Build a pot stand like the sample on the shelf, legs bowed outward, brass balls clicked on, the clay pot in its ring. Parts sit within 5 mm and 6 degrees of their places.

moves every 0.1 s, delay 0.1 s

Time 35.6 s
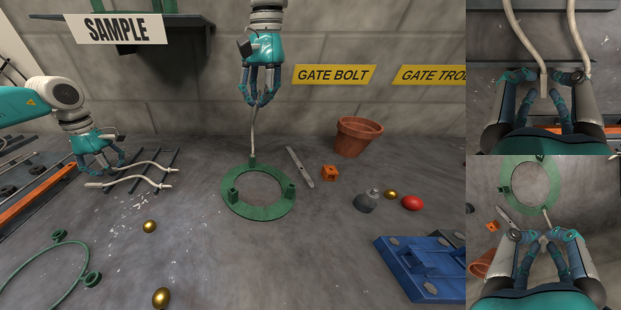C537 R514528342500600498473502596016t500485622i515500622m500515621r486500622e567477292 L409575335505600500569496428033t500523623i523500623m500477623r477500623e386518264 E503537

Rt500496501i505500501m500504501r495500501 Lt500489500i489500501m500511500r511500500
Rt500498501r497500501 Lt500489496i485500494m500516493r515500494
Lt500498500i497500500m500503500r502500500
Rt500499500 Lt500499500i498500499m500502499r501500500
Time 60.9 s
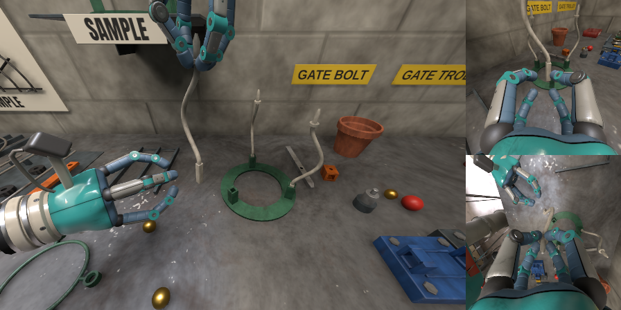C537 R488504304485599492576517562009t500488622i512500621m500511622r489500622e565468293 L472545295576517563556433451033t500523623i522500622m500477623r477500623e410543192 E503537

R507502501505483499500e506497500 Li501500501
R506502501505482499500t500519487i475500482m500472479r527500480 Lt500500501
R506503500504482498500
R506504501503482498500
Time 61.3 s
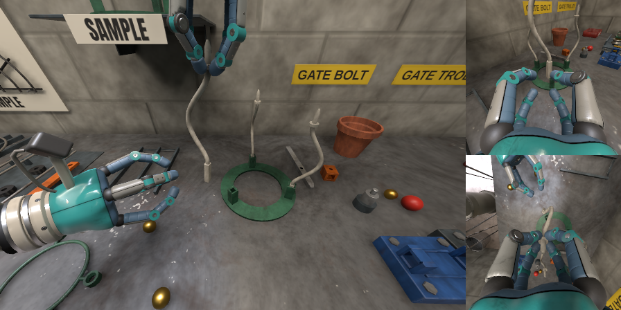C537 R491505305488599495560511580009t500488622i512500621m500511622r489500622e567467293 L472545295576517563556433451033t500523623i523500623m500477623r477500623e410543192 E503537

R506505502503482498500
R506505502503482498500
R505505501503482498500
R505504501503482498500
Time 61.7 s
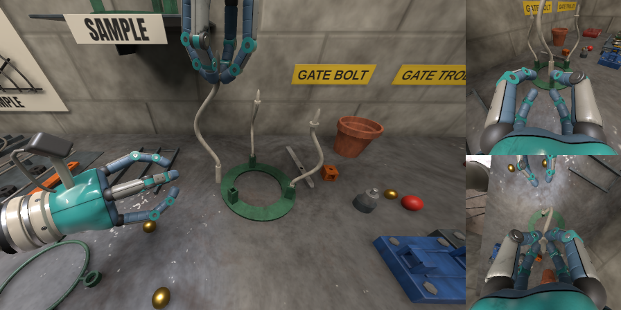C537 R494508306492600498533505594009t500488622i512500621m500511622r489500622e568468293 L472545295576517563556433451033t500523623i523500623m500477623r477500623e410544192 E503537

R505503501502482498500
R505501501501482498500
R505500501501482498500
R505499501501481498500
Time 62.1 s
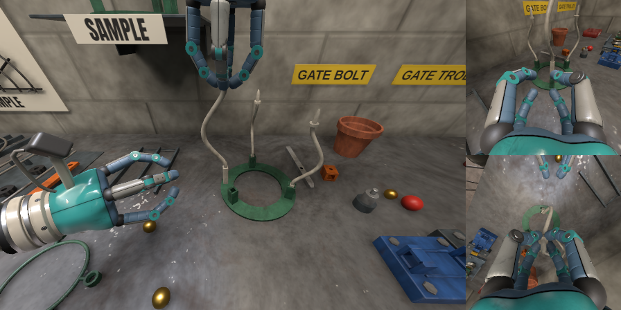C537 R496510307496600499506501600009t500488622i512500621m500511622r489500622e569468293 L472545295576517563556433451033t500523623i523500623m500477623r477500623e410544192 E503537

R505499500501481498500
R505498500501482498500
R504498501501482498500
R503502501500486498500
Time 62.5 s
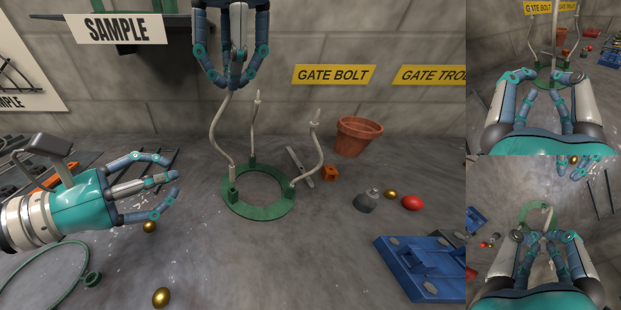C537 R499510307499600500477500597009t500488622i512500621m500511622r489500622e570468293 L472545295576517563556433451033t500523623i523500623m500477623r477500623e410544192 E503537

R502509500500493499500
R501510499500497500500
hold
hold
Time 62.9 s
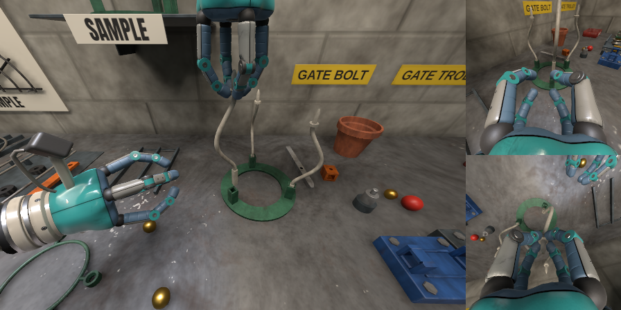C537 R499513308500600500467500594009t500488622i512500621m500511622r489500622e570469293 L472545295576517563556433451033t500523623i523500623m500477623r477500623e410544192 E503537

hold
R500499499
R500501500
R499503501499499500500
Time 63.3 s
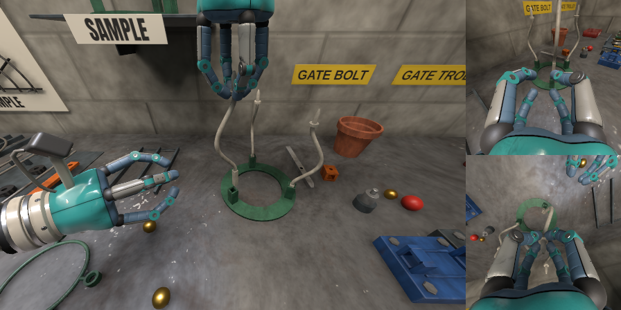C537 R499514308500600500467500594009t500488622i512500621m500511622r489500622e570470293 L472545295576517563556433451033t500523623i523500623m500477623r477500623e410544192 E503537

R499503501499498501500
R499503501499498501500
R499503501499498501500
R499504500
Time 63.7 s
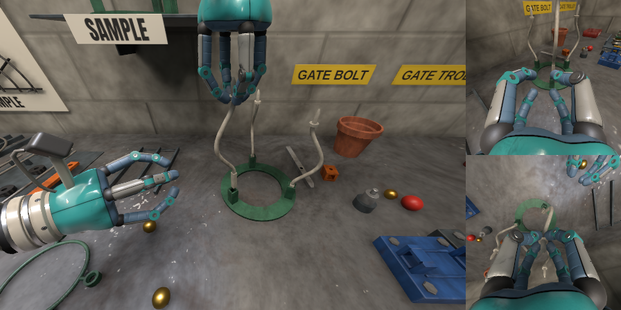C537 R499515308499600499465501594009t500488622i512500621m500511622r489500622e570471293 L472545295576517563556433451033t500523623i523500623m500477623r477500623e410544192 E503537

R500504500
R500504500
R500504500
R500504499
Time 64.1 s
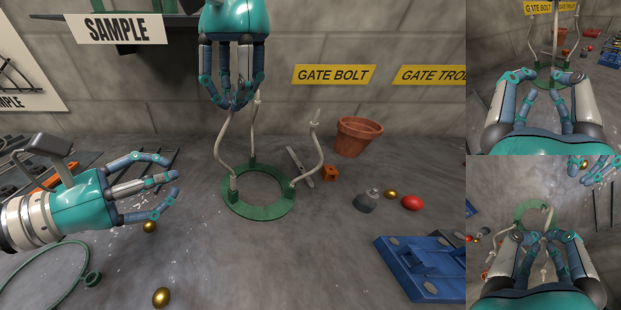C537 R499518309499600498464502593009t500488622i512500621m500511622r489500622e570472293 L472545295576517563556433451033t500523623i523500623m500477623r477500623e410544192 E503537

R500504499
R500504499
R500504499
R500504499
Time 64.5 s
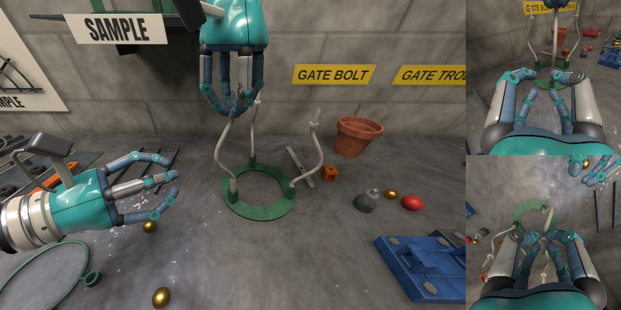C537 R499520309499600498464502593009t500488622i512500621m500511622r489500622e570474293 L472545295576517563556433451033t500523623i523500623m500477623r477500623e410544192 E503537

R500504500
R500504500
R500505499
R500505499
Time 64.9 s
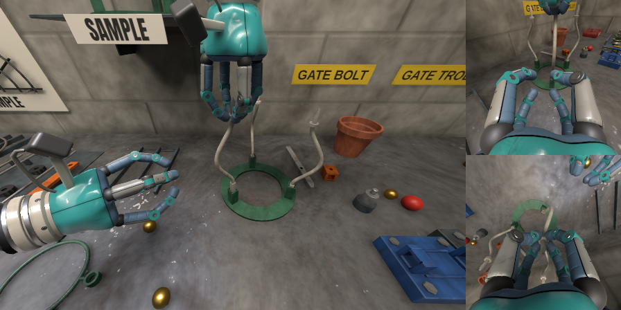C537 R499523309499600498464502593009t500488622i512500621m500511622r489500622e570475293 L472545295576517563556433451033t500523623i523500623m500477623r477500623e410544192 E503537

R500504499
R500503499
R500504499
R500504499
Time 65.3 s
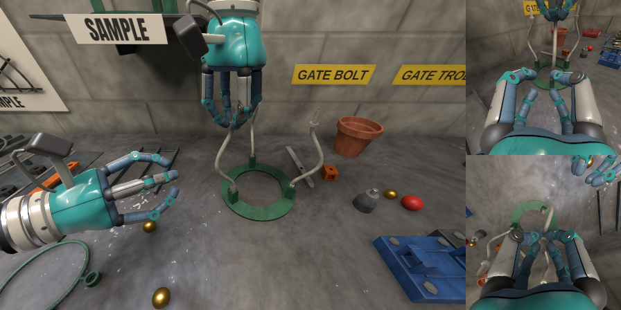C537 R499525309499600498464502593009t500488622i512500621m500511622r489500622e570477293 L472545295576517563556433451033t500523623i523500623m500477623r477500623e410544192 E503537

R500504500
R500504500
R500503499
hold
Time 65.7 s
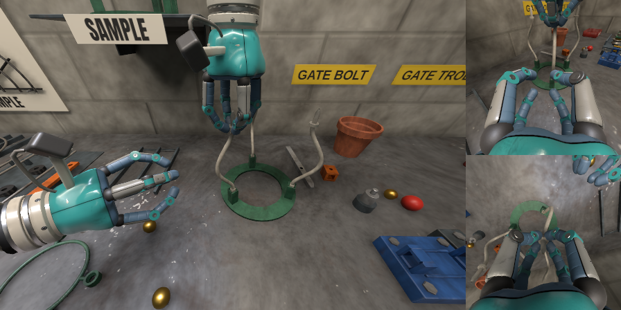C537 R499528309499600498464502593009t500488622i512500621m500511622r489500622e570478292 L472545295576517563556433451033t500523623i523500623m500477623r477500623e410543192 E503537

R500499499
hold
Rt500520486i475499482r527499480
Ri475499482r527499480
Ri475499482r527499480
R500500499i475499482r527499480
Ri475499482r527499480
Ri474499481m501471478r528499479
Rt500523483i470499477m501468473r531499475
Rt500526479i467499472m500465468r534499470
Rt500525480i468499473m500466469r534499471 Lt500501500i502500500m500498501r498500501
Rt500512493i483499490m500482489r518499490 L495499498500502502500t500503500i503500500m500497501
Rt500499500i501500500m500500501r499500500 L488501495499504505500t500501500i501500500m500498500r499500500
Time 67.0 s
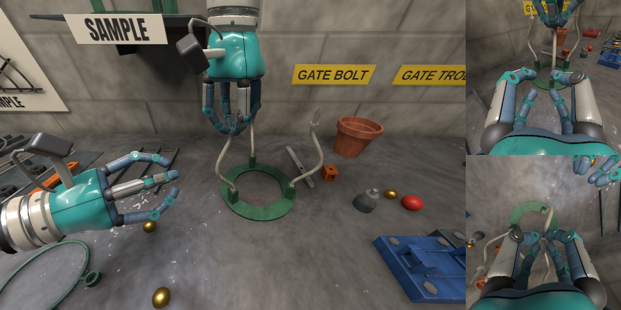C537 R499528309499600498464501593009t500489621i511500621m500511622r489500622e570478292 L472545295576517563556433451033t500523623i523500623m500477623r476500623e410544192 E503537

Rt500498500i502500500m500502500r498500500 L479503493497507508500t500507500i507500500m500493500r493500500
R500499500t500500499i499500500m500499500r500500499 L471505491496511511500t500502500i501500500m500499500r499500500
R500492500t500499500i501500500m500500499r500500499e500492501 L468505490496512512500t500508500i509500500m500492500r491500500e459485511
R500481500t500497500i503500500m500503499r497500500 L467505490496512513500t500503500i503500500m500497500r497500500e463483510
